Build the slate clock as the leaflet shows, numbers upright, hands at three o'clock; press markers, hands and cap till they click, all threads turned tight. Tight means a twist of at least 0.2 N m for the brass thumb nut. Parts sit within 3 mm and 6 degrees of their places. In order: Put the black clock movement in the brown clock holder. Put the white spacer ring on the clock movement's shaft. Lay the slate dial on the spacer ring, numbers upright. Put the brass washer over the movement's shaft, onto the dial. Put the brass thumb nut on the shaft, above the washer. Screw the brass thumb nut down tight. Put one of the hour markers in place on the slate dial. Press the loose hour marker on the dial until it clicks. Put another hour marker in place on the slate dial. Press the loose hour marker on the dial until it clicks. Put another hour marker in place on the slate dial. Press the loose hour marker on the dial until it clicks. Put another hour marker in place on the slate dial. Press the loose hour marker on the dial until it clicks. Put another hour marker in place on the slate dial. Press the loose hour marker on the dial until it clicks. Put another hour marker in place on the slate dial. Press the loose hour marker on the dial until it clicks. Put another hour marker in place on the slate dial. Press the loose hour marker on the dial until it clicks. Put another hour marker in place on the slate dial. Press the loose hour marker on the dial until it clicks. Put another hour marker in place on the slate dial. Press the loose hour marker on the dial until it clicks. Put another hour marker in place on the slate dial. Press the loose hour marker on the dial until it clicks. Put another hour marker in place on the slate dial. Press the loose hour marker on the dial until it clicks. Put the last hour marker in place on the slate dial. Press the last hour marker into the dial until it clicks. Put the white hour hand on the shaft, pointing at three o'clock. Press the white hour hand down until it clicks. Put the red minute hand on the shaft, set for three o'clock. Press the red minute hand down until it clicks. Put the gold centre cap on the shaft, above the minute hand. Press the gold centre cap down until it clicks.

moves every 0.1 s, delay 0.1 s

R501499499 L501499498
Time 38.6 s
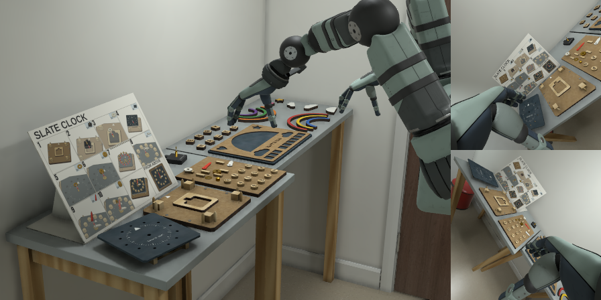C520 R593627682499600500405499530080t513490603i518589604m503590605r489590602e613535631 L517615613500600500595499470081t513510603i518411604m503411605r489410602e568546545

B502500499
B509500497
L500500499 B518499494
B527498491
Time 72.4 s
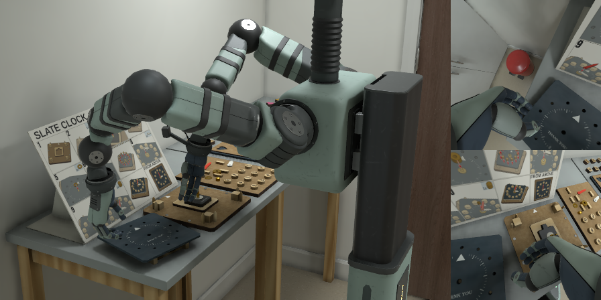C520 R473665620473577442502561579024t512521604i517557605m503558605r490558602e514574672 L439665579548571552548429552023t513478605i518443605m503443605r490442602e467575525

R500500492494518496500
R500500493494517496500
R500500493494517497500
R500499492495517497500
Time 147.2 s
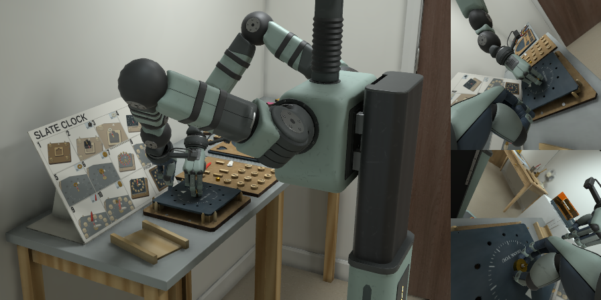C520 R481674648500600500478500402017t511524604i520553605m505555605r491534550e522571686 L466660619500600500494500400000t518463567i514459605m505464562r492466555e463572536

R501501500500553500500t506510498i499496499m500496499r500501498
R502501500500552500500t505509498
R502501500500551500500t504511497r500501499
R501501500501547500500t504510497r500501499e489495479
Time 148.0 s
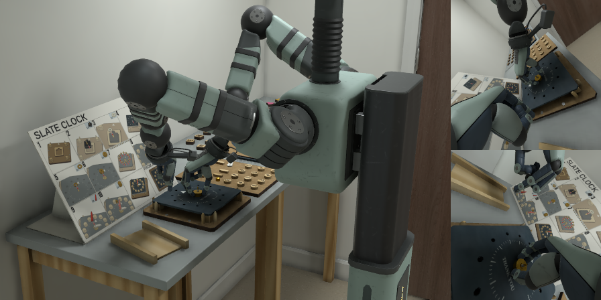C520 R481674648501600500400501509018t514524604i520553605m505555605r491536547e522566680 L465660619500600500494500400000t518463567i514459605m505464562r492466555e463572536

R501501501501544501500t502511497e474520464
R502500501501546500500t502509498i499496499
R502500501501533500500t501503499i500498499m500498499
R502500501501515501500t500499500i500500499m501500500
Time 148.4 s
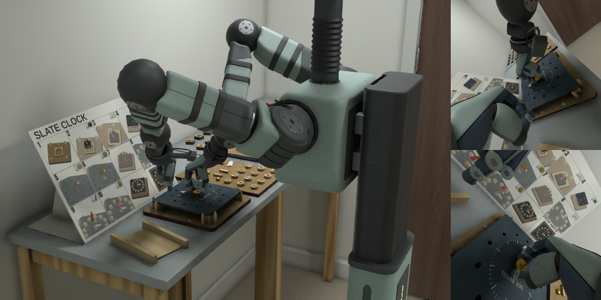C520 R481674648501600499424501565018t514524605i520553605m505555605r491536547e513573666 L465660619500600500494500400000t518463567i514459605m505464562r492466555e463572536

Ri500501500m500501500
R502500501500501500500t501499500
Ri500501500m500501500
Rt500497500i499502500m500502500
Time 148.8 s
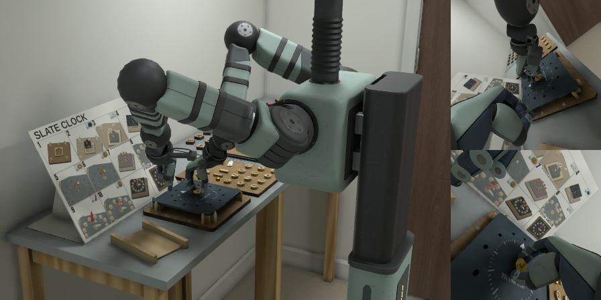C520 R481674648500600500429500571021t514522605i520555605m505557605r491536547e511574662 L465660619500600500494500400000t518463567i514459605m505464562r492466555e463572536

Rt500495500i499505500m500504500
Rt500494500m500503500
Ri500504500m500501500
R501500501500498500500t501496500i500503500
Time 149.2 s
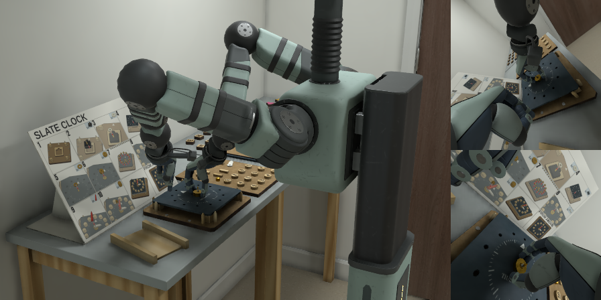C520 R481674648500600500429500570029t514518604i519559605m505560605r491536547e511574662 L465660619500600500494500400000t518463567i514459605m505464562r492466555e463572536

R501500501500481500500t500499500
R502501500500462500500
R502501500500457500500t500501500i501501500e519489542
R502501501499459500500t500502500i501500500e524483535
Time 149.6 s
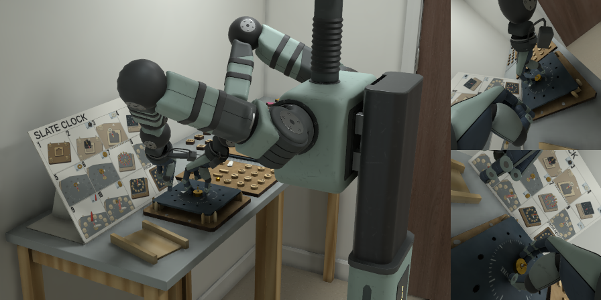C520 R481674648500600500408500540032t515516604i519561605m505560605r491536547e514572669 L465660619500600500494500400000t518463567i514459605m505464562r492466555e463572536

R502501499499460499500t498504500r500498508e524484528
R502501498499460499500t498508499i500497500m500497499r500498507e520489522
R502501499499459500500t499512497i499494499m500495498r500499503e515495520
R501501500499456500500t500508498m500497499r500500498
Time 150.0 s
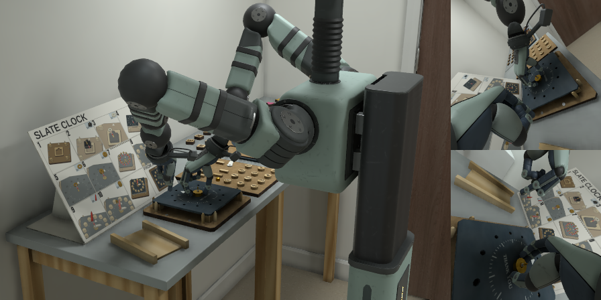C520 R481674648501600501402501482025t513522604i520560605m505558604r491534553e524565681 L465660619500600500494500400000t518463567i514459605m505464562r492466555e463572536

R501501500499452500500t499495501i500502501m500504501r500500502
R500501500499450500500t498493502m501505502
R500501500499450500500t497495501i501503501m501503501
R501501500499450499500t499498500i501497500
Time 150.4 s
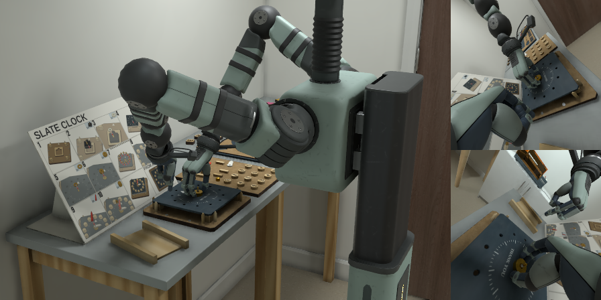C520 R481674648500600500438500422027t514519605i519559605m505560605r491534554e527567690 L466660619500600500494500400000t518463567i514459605m505464562r492466555e463572536

R501501500500452499500t499500500
R502501500500471500500i500495500
R502501501500493500500t500508499i500499500m499497500
R502501501500503500500t500516496i499496498m499493498r500500498
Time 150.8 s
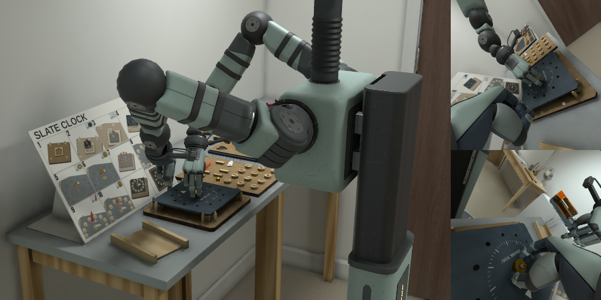C520 R481674648499600500486500401026t514519605i520555605m506560605r491534555e523571686 L465660619500600500494500400000t518463567i514459605m505464562r492466555e463572536

R502502500500507500500t501523493i499492497m499489497
R501502499500521499500i499491497r500500498
R501501499500536499500i499491498r500500498
R501501499500544500500t504519494i498491498r500500498
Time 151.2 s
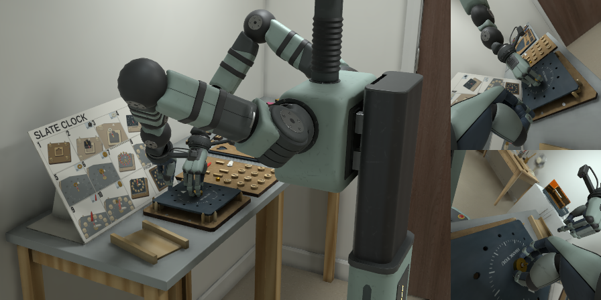C520 R481674648500600501463501407017t510524604i520554604m505555604r491534553e524570688 L465660619500600500494500400000t518463567i514459605m505464562r492466555e463572536

R501501499500545500500t507519494m500493497r500500498
R501501499500546500500r500500498
R500501500500545500500
R500501500501543500500t510519494r500501498e488494475
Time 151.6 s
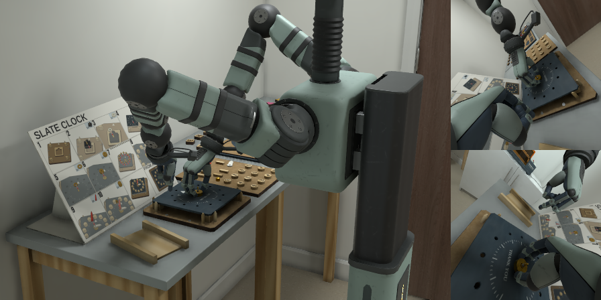C520 R481674648500600500413500450017t508525603i520553604m505555604r491534550e527566688 L466660619500600500494500400000t518463567i514459605m505464562r492466555e463572536

R500501500501540500500
R500501501501530501500t512518494i499494498r500501498e485497468
R500501502501515501500t509516494r500501498
Rt509516495i499496499
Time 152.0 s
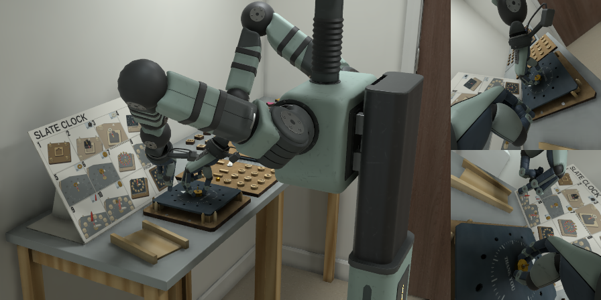C520 R481674647500600500400500496016t510525604i520552604m505557604r491535548e522563676 L465660618500600500494500400000t518463567i514459605m505464562r492466555e463572536

Rt509515495r500501499
Rt509518494i498495499m499490497
hold
Rt504509498i499497499m500495499
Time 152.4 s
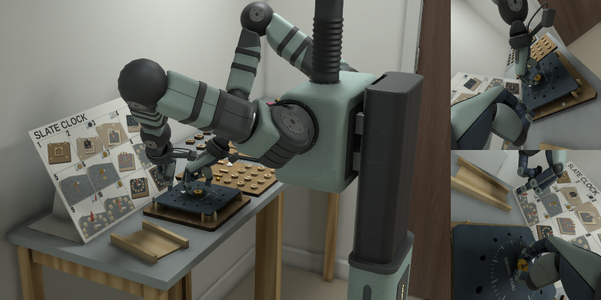C520 R481674647500600500400500498017t512525604i520552605m505557605r491536547e522563675 L465660619500600500494500400000t518463567i514459605m505464562r492466555e463572536

R500500503t499500500i501500500m501500500
Rt499500500i501501500m500501500
Rt499500500i500501500
Rt499500500i500501500m500501500
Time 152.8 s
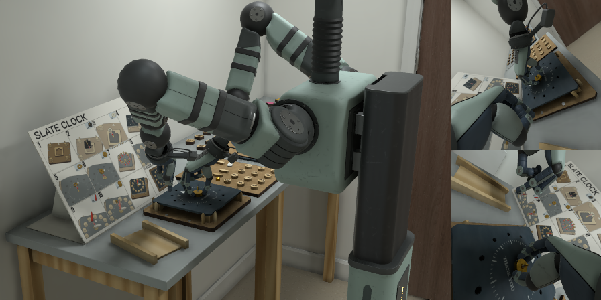C520 R481674648500600500400500498020t512523604i521553605m506558605r491536547e522563675 L465660619500600500494500400000t518463567i514459605m505464562r492466555e463572536

Rt499499500i499501500m500502500
Rt499497500i500503500m500503500
hold
Rt499497499i500503499
hold
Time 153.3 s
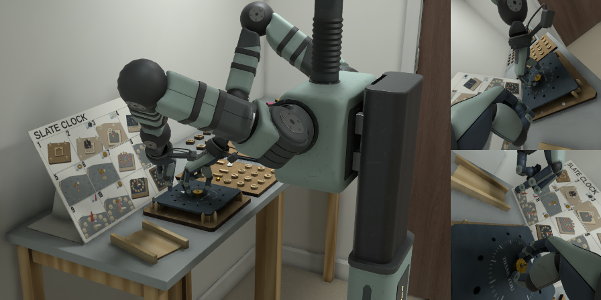C520 R481674648500600500400500499025t512521604i521556605m505560605r491536547e522563675 L465660619500600500494500400000t518463567i514459605m505464562r492466555e463572536

Ri500501500
Rt500501500i500499501
Rt502502501i500500501m500498500r500497509
Rt502505501i499497501m500494501
Rt501503501i500496501m500491501
